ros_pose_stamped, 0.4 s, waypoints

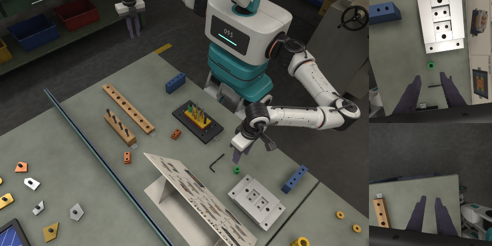R 331 -441 194, 1 0 -100, -97 26 -1, 22. L 428 356 131, -1 0 -100, 100 0 -1, 46. Base. Camera 893 542 983, -39 -42 -82, -74 67 1
right_pose: {position: {x: 0.3307, y: -0.4405, z: 0.1942}, orientation: {x: -0.609, y: 0.793, z: -0.001, w: 0.005}}
right_gripper: {position: 0.0220}
left_pose: {position: {x: 0.4283, y: 0.3560, z: 0.1312}, orientation: {x: -0.708, y: -0.706, z: 0.003, w: 0.000}}
left_gripper: {position: 0.0460}
base: {forward: 0.0000, left: 0.0000, turn_left: 0.000}

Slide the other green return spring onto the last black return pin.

right_pose: {position: {x: 0.3308, y: -0.4409, z: 0.1938}, orientation: {x: -0.609, y: 0.793, z: -0.001, w: 0.004}}
left_pose: {position: {x: 0.4310, y: 0.3650, z: 0.0228}, orientation: {x: -0.708, y: -0.706, z: -0.001, w: 0.002}}
base: {forward: 0.0001, left: 0.0000, turn_left: 0.000}
